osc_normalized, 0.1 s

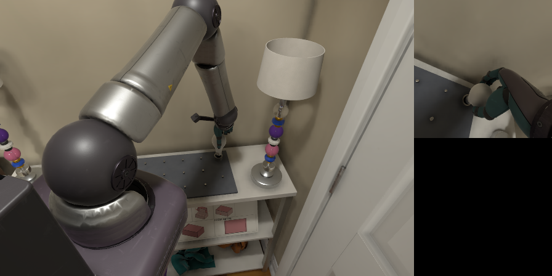R 638 -35 115, 0 0 -100, 97 26 1, 51, tips 15 12 124, 24 78 125, 6 78 125, -10 40 61, -21 41 55. Base. Camera -117 -219 765, 74 23 -64, 30 -95 0

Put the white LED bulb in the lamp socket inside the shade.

[-0.011, -0.013, 0.147, 0.000, -0.002, 0.016, 0.24, 0.000, 0.000, 0.000, 0.000, 0.000, 0.000, 0.000, 0.000, 0.000, 0.000, 0.003, -0.010, 0.000, 0.000, 0.000, 0.000, 0.000, 0.000]
